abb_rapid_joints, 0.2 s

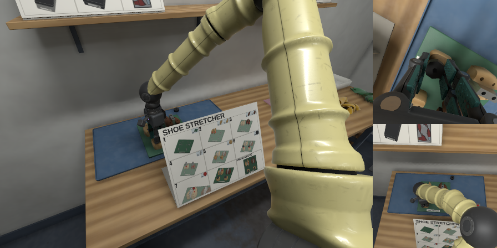R joints 137 27 22 111 -53 -44 -53, 694 -227 86, 0 0 -100, 99 11 0, 31. Torso joints 579. Base. Head -31 39. Camera 123 -45 638, 66 -40 -63, -51 -86 0
MoveAbsJ [136.7,26.8,21.9,111.4,-53.3,-44.2,-53.4], vmax, fine, tool0;
g_MoveTo 30.8;
Set_torso [579.0];
Set_base [0.0,0.0,0.0];
Set_head [-30.9,39.3];

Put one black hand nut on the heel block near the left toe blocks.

MoveAbsJ [138.4,21.4,17.1,111.3,-45.7,-40.1,-30.0], vmax, fine, tool0;
g_MoveTo 0.0;
Set_base [0.1,0.0,0.0];
